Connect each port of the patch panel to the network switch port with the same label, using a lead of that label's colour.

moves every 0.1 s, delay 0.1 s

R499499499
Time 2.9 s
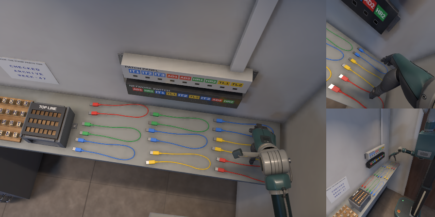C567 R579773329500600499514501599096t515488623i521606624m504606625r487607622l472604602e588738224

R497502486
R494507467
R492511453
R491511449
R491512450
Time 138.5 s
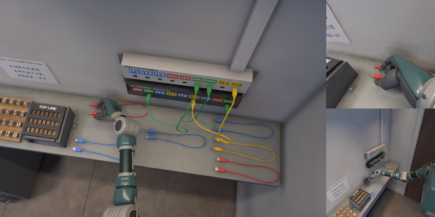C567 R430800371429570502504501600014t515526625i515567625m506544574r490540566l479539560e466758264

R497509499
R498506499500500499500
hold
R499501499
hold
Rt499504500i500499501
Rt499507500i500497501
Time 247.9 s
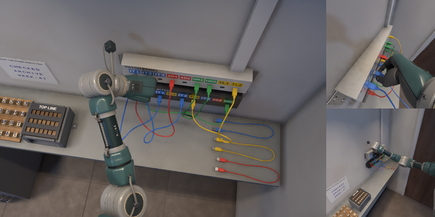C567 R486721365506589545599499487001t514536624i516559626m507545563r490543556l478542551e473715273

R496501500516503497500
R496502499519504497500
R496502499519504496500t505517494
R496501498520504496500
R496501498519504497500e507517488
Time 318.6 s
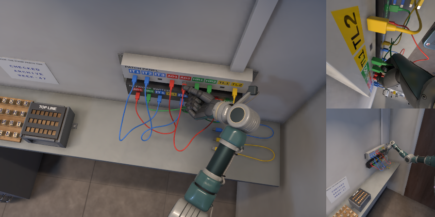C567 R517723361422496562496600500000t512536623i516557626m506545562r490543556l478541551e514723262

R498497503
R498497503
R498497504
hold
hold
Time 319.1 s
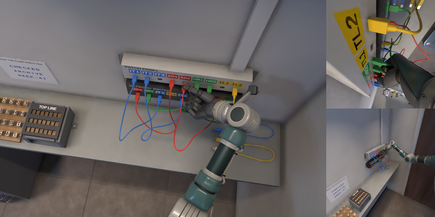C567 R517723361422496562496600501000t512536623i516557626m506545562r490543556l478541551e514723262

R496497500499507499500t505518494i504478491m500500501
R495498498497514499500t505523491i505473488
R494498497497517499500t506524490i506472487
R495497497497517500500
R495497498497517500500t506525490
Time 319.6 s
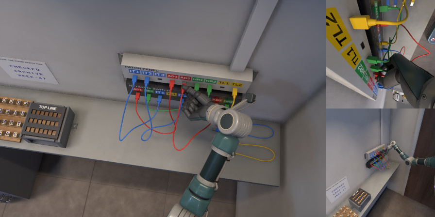C567 R516723361437501578497600497000t512536623i516556626m506545563r490543556l478541551e511734258

R496498498497517500500
R496498498497518499500i506472486
R496498498496518499500
R495498498496518500500
R496498499497517500500
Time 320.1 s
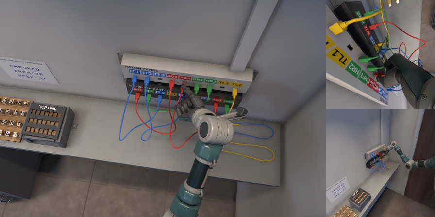C567 R516722360465507593496599491000t513536623i516557626m506545563r490543556l478541551e507741256

R497498501498511500500
R499498503
R500498505
R500499507
R500499509
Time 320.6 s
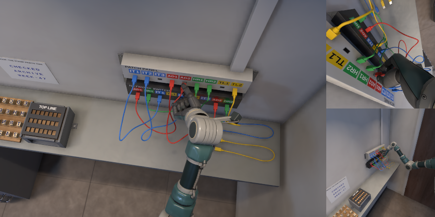C567 R516722361473509596495599489000t512537623i516557626m506545563r490543556l478541551e505741257

R500499510
R500499511
R499499510
hold
hold
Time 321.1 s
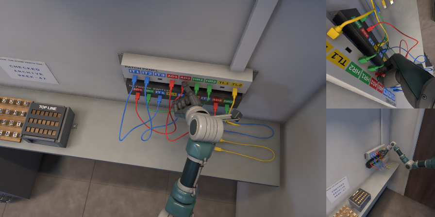C567 R516722362473509596495599489000t511537623i516557626m506545563r490543556l478541551e505740258

hold
R499498508t507527488i506468484
R499496508t507528488
hold
R500497508i506467483
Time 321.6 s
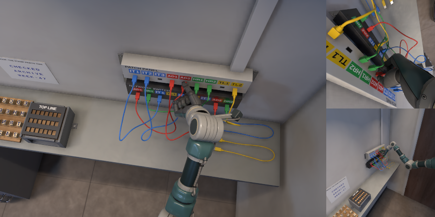C567 R516722363473510596495599489000t511539623i516558626m506545563r490543556l478541551e505739258

R500499508
R500501508
R499502508
R498503508
R497503509
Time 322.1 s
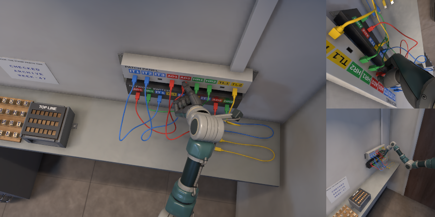C567 R517722363473509596495599489000t510538623i516558626m506545563r490543556l478541551e505740258

R496502509
R496501509
R497500509
hold
R498500508
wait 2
R498499503t508524490i506469485m500500501r500500501e504500498
R498499499t506512496i503483493m500500502r500499502l500499501
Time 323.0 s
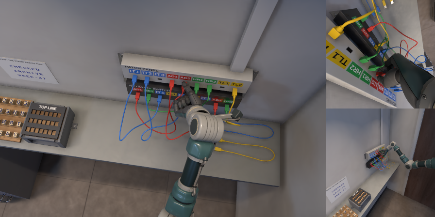C567 R517722363474509596495599489000t511538623i516558626m506545563r490543556l478541551e506740258

R498499499t505497501i500500498m500500506r500499505l501498506
R498499498t504492501i499506499m500499506r500498505l500498505
R500498492t504491501i498507499m500499505r500499505l500499503
R501498481t502492501i498507500r500499504l500500502
R500497468t501497500i500503500m500500502r500499505
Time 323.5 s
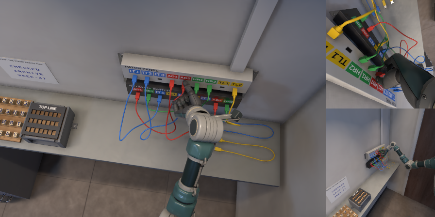C567 R517722361474509596495599489009t515530624i515563625m506544570r490541562l478539556e507742255

R498495457t499500500i500500501m500500502r500500504l501500502
R495494449i500499500m500500502r500500502
R493494445t500501500m500500502l500500502
R492493444t500501500m500500502l500500501e507519474
R493493447
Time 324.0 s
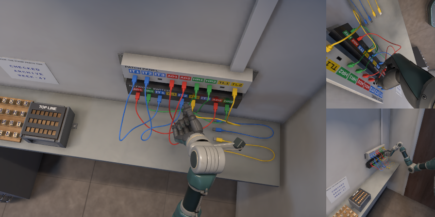C567 R516720336474508596495599490010t515529624i515565625m507544573r490540567l479539559e509753243

R496496466
R497499488
hold
hold
hold
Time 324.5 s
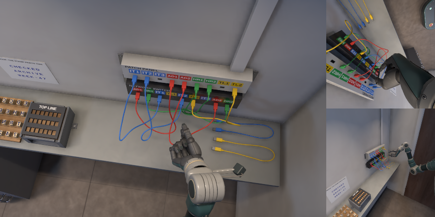C567 R514719325474509596495599489010t515529624i515565625m507544574r490540567l478539559e510756239

hold
R499499498 B500495500
B500487500
B500476500
B500467500
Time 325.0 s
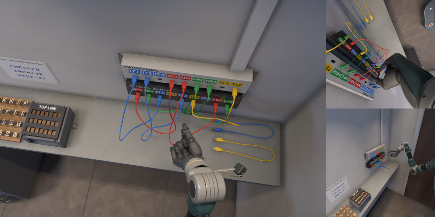C567 R517718324474509596495599489010t515529624i515565625m507544574r490540567l478539559e515756238

B500460500
B500455500
B500452500
B500452500
B500454500
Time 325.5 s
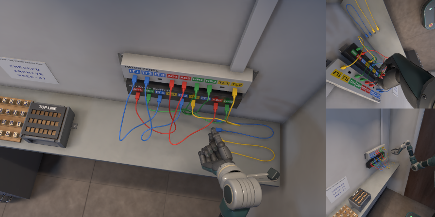C567 R541719321474509596495599489010t515529624i515565625m507544574r490540567l478539559e539756235

B500458500
B500463500
B500470500
B500479500
B500489500
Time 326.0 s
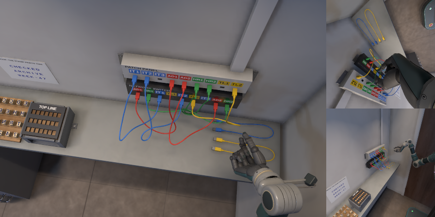C567 R561719318474509596494599490010t515529624i515565625m507544574r490540567l478539559e557756233

hold
hold
hold
hold
hold
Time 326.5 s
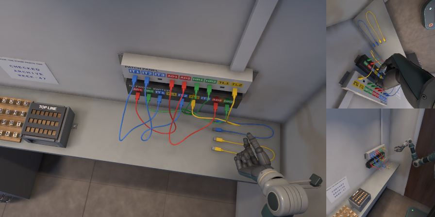C567 R561718318474509596495599490010t515529624i515565625m507544574r490540567l478539559e557756232

hold
hold
hold
R498506494502495494500t500497500i500503500
R498514490504490489500
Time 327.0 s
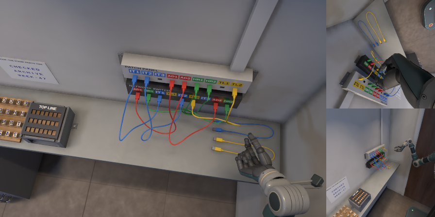C567 R562719318473509596496599490010t515529624i515565625m507544574r490540567l478539559e558756231

R498517487505488487500i500502500
R497517487505487486500
R497516488505487486500
R497516489505487486500
R497517489506487486500
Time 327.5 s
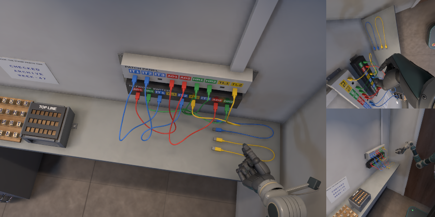C567 R560728311454509588521598501014t515526624i515567625m507544574r490540567l478539559e561762217

R497517489505488487500
R498517490505488487500
R498517491505488486500
R497518492505487486500
R497518493505487486500
